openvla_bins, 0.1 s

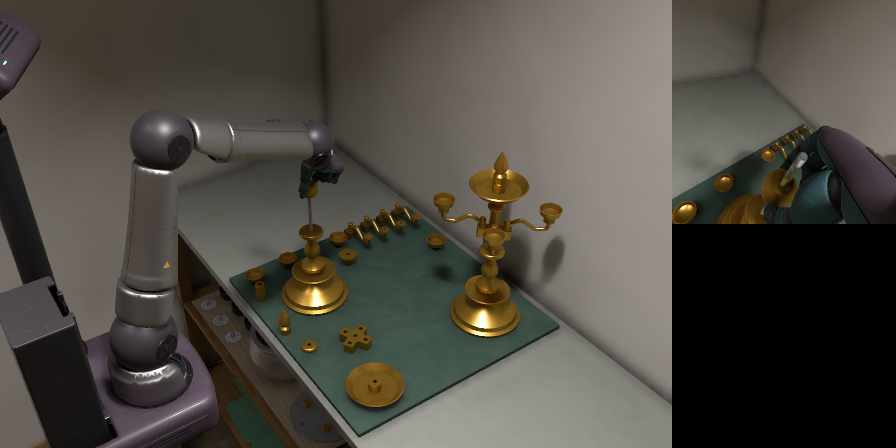R -59 -82 1702, -27 69 67, 45 -52 72, 22, tips 15 21 124, 15 70 125, 7 46 63, -10 43 56, -22 42 51. Base. Camera 1258, -3 -81 -59

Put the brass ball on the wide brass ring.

128 139 136 128 128 128 18 128 128 128 128 128 128 128 128 128 128 128 128 128 128 128 128 128 128
